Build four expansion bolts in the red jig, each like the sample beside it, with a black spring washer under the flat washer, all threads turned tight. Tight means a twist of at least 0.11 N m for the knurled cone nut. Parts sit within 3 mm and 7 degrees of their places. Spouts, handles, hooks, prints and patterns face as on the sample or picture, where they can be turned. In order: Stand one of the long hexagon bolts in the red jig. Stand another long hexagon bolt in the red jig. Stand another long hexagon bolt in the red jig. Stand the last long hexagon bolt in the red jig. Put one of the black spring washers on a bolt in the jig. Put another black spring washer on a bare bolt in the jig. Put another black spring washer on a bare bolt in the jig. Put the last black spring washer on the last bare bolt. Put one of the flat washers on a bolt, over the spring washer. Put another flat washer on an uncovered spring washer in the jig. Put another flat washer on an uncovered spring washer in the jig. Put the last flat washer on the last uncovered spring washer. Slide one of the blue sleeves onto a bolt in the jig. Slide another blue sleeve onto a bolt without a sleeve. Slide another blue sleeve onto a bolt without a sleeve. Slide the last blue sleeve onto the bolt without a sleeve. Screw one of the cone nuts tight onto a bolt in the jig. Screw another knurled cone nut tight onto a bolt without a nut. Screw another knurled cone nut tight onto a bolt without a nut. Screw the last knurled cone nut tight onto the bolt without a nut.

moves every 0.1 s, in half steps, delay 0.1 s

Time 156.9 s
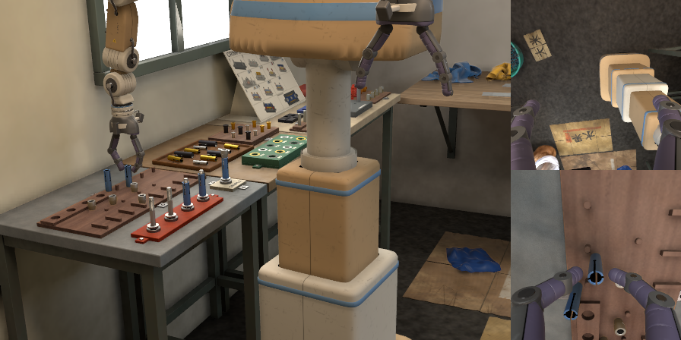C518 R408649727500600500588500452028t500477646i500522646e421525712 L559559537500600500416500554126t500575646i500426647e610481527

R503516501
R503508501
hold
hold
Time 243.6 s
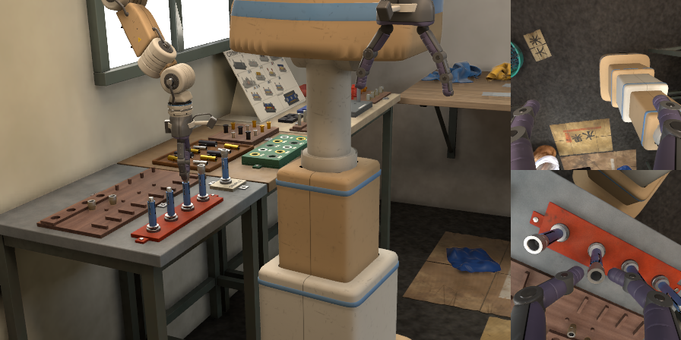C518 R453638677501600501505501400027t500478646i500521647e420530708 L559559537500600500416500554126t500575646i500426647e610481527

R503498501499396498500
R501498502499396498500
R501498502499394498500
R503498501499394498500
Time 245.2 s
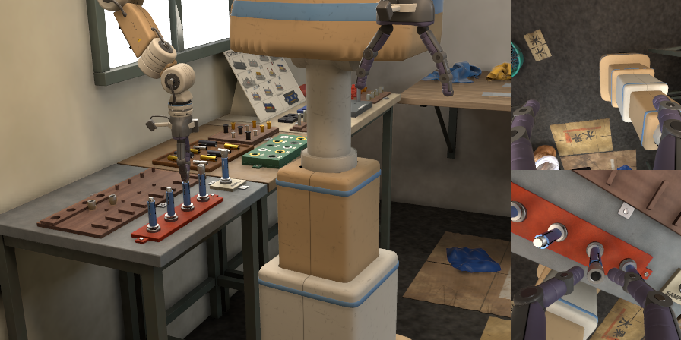C518 R454637677501600502496498600027t500478646i500521647e419529705 L559559537500600500416500554126t500575646i500426647e610481527

R502498504499396498500
R501498502499398498500
R503498501499404498500
R503498501499440498500
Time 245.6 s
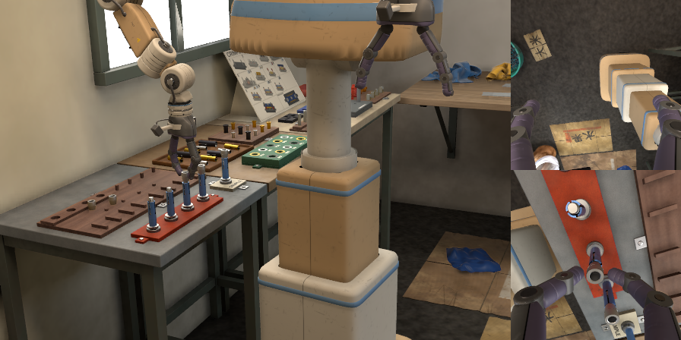C518 R453638677501600502427499568027t500478646i500521647e418529705 L559559537500600500416500554126t500575646i500426647e610481527

R503498501500478500500
hold
hold
Rt500506500i500494500
hold
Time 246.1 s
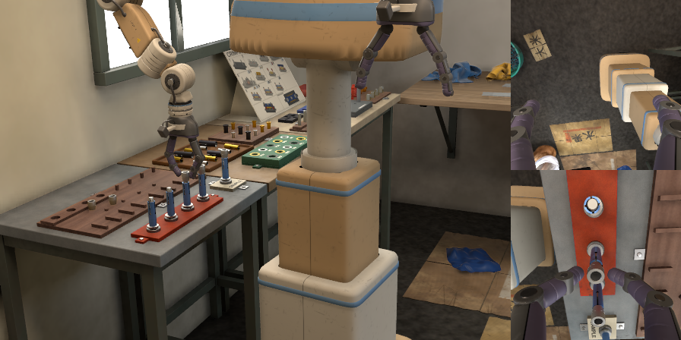C518 R454638677501600502416500554027t500478646i500521647e418529704 L559559537500600500416500554126t500575646i500426647e610481527

Rt500506500i500494500
Ri500494500
Rt500504498i500495498
Rt500507497i500491496
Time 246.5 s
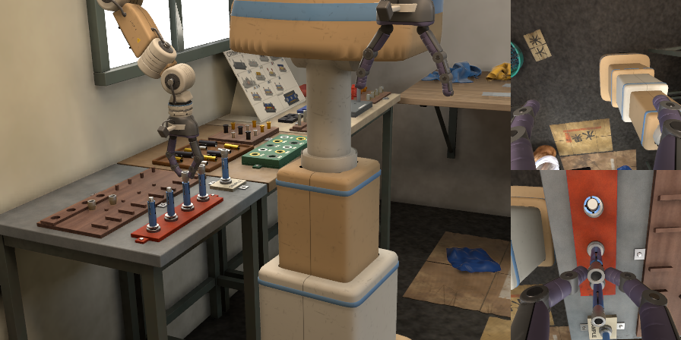C518 R454638677501600502416500554017t500483647i500517648e418529704 L559559537500600500416500554126t500575646i500426647e610481527

R501498502498506501500
R501498502498542501500t500508498i500490497
R503498501501582502500t500507498
R503498501501600502500
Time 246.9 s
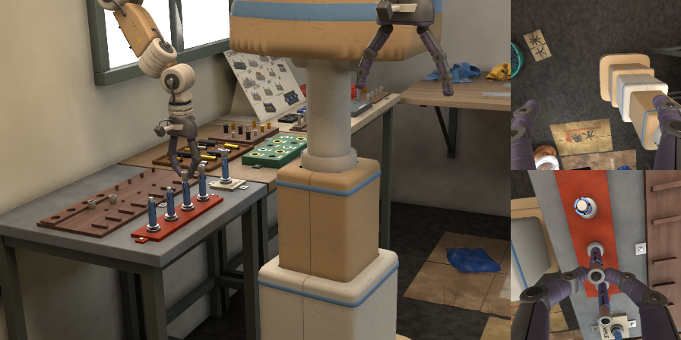C518 R453638677501600501430499571015t500484646i500516647e418529705 L559559537500600500416500554126t500575646i500426647e610481527

R503498501501602502500
R501498502501602502500
R501498502501606502500
R501498502501606502500
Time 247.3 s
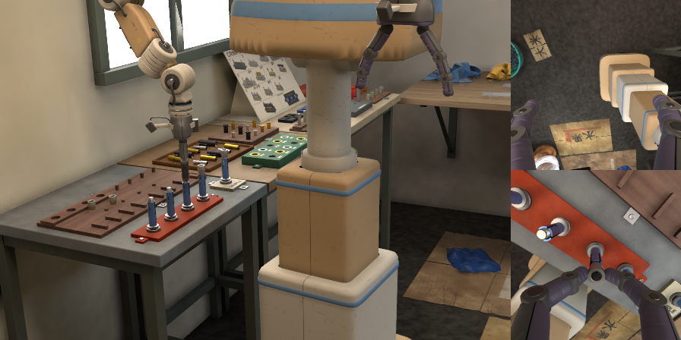C518 R454638677501600502499498600015t500484646i500516647e419530705 L559559537500600500416500554126t500575646i500426647e610481527

R503498501499604503500
R504498503499604503500
R501498502501604502500e498500496
R501498502501604502500
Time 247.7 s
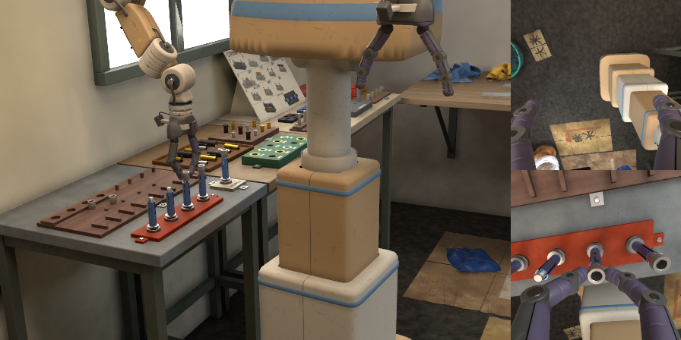C518 R454638677500600501571499571015t500484646i500516647e420530706 L559559537500600500416500554126t500575646i500426647e610481527

R503498501501602502500
R504498503501602502500
R503498501501604502500
R501498502501604502500
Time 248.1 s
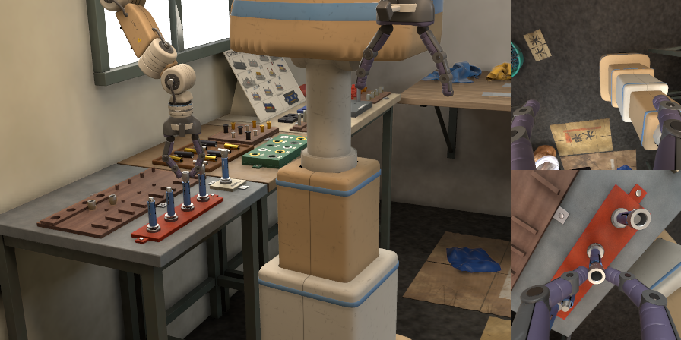C518 R454638677500600502600500500015t500484646i500516647e420530706 L559559537500600500416500554126t500575646i500426647e610481527

R501498502499602503500
R503498501499602503500
R503498501500604500500
R501498502500604500500
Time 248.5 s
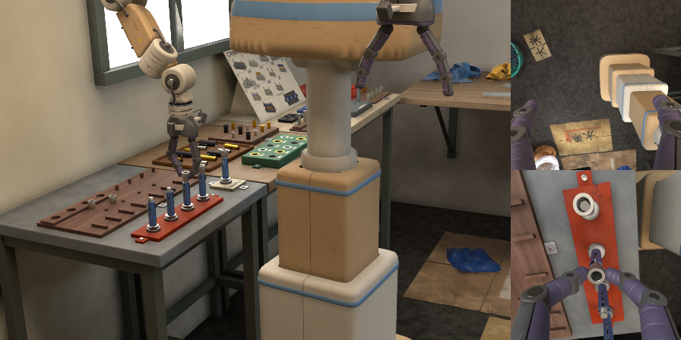C518 R454638677500600501571501430015t500484646i500516647e420530707 L559559537500600500416500554126t500575646i500426647e610481527

R501498502501604502500
R503498501501604502500
R503498501501602502500
R503498501501604502500e498500496
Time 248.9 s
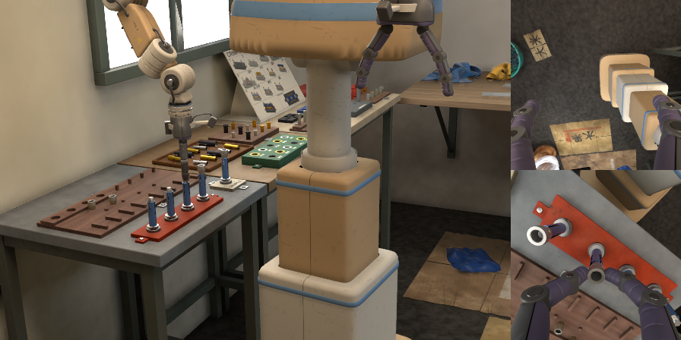C518 R454638677501600502501502400015t500484646i500516647e421530708 L559559537500600500416500554126t500575646i500426647e610481527

R503498501501606502500
R501498502499604503500
R501498502499604503500
R503498501501604502500
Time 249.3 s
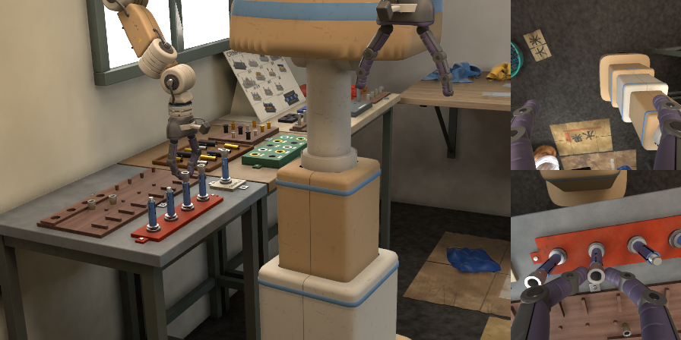C518 R454638677500600501430501428015t500484646i500516647e421530708 L559559537500600500416500554126t500575646i500426647e610481527

R503498501501604502500
R503498501501604502500
R501498502501596502500
R502498504500558500500
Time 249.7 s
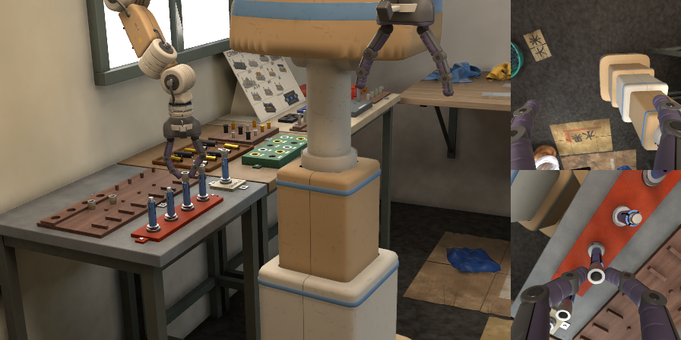C518 R454638677501600502400501499015t500484646i500516647e422531709 L559559537500600500416500554126t500575646i500426647e610481527

R503498501498520501500
hold
hold
Rt500505498i500492497
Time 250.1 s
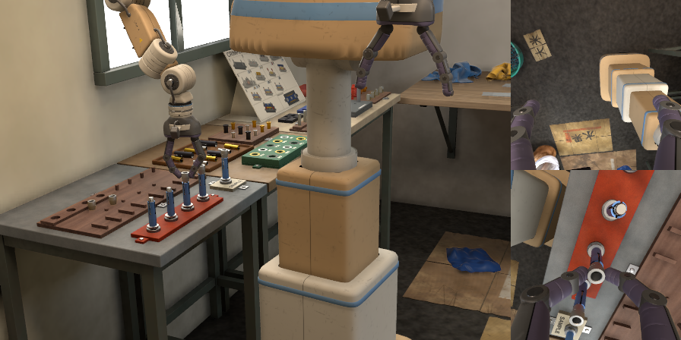C518 R454638677500600501401500516015t500484646i500516647e422531709 L559559537500600500416500554126t500575646i500426647e610481527

Rt500502499i500497499
Rt500499500i500501500
Rt500497500i500503500
Rt500495500i500505500
Rt500495500i500505500
Rt500497500i500503500
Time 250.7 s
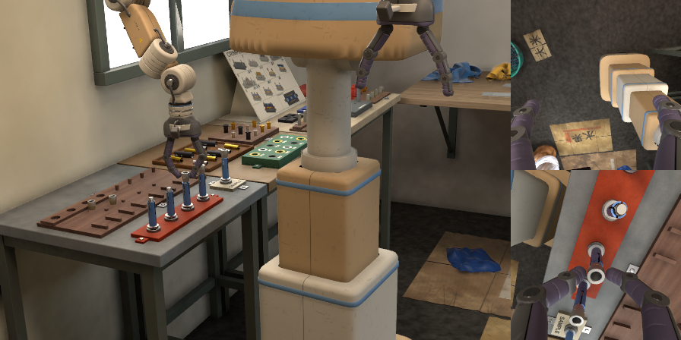C518 R454638677500600501401500516023t500480647i500520647e422531709 L559559537500600500416500554126t500575646i500426647e610481527

Ri500501499
R501496502500494500500i500499499
R501496502500456500500t500501499
R503498501500418500500
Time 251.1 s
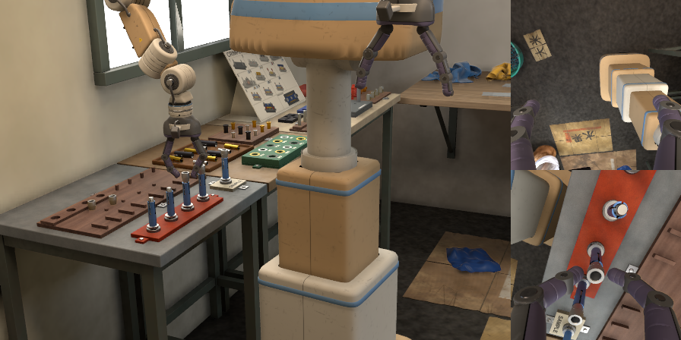C518 R454638677500600501400500510027t500478647i500521646e422530709 L559559537500600500416500554126t500575646i500426647e610481527

R503498501499400498500
R501498502499398498500
R501498502499398498500
R503498501499398498500
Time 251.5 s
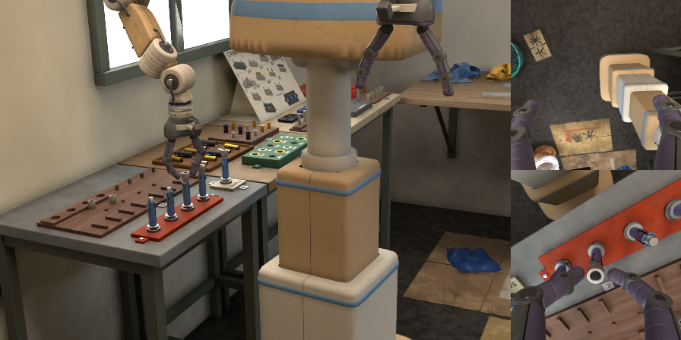C518 R454638677501600501420501440026t500479646i500521646e421530709 L559559537500600500416500554126t500575646i500426647e610481527

R503498501500396500500
R501498502500398500500
R502498504499398498500e493498490
R501498502499396498500
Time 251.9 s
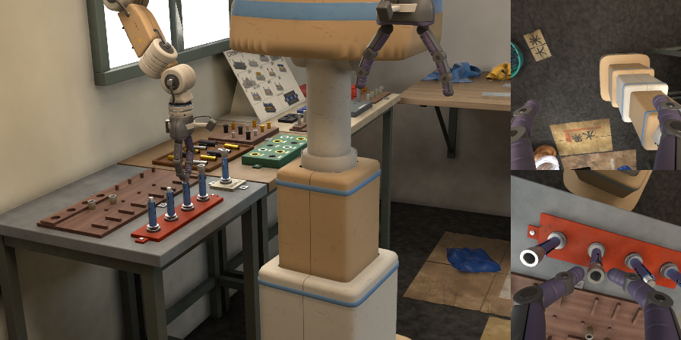C518 R454638677500600501485501401026t500479646i500521646e421530708 L559559537500600500416500554126t500575646i500426647e610481527

R503498501499396498500
R503498501500394500500
R501498502500394500500
R504498503501396497500
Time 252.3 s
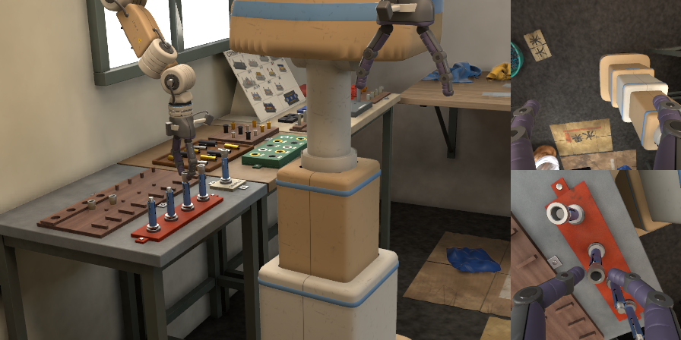C518 R454638677500600501559501420026t500479646i500521646e420530707 L559559537500600500416500554126t500575646i500426647e610481527

R501498502499396498500
R500498500499396498500
R503498501500400500500
R504498503500398500500
